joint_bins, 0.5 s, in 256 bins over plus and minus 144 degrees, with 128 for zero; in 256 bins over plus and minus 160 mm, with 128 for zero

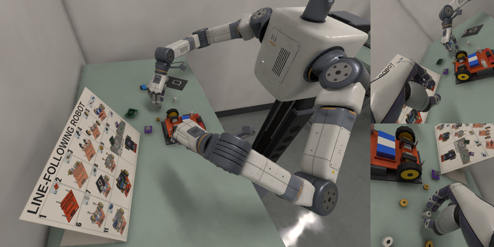R joints 50 46 -57 97 73 -59 -15, 565 -167 46, 0 0 -100, 58 81 0, 20, tips 15 29 124, 24 65 125, 6 63 125, -10 40 66, -22 39 60. L joints 33 40 -10 103 89 -82 -38, 537 210 188, 13 -31 -94, -36 87 -34, 11, tips 15 -29 124, 15 -66 126, 6 -43 75, -10 -40 65, -21 -39 59. Torso joints 720. Base. Camera 646 549 657, -20 -65 -73, -97 25 4

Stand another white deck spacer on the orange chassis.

127 128 128 127 128 129 128 13 128 132 128 128 122 128 128 123 128 128 128 128 128 128 128 128 128 128 128 128 128 128 29 128 128 128 128 128 128 128 128 128 128 128 128 128 128 128 128 128 128 128
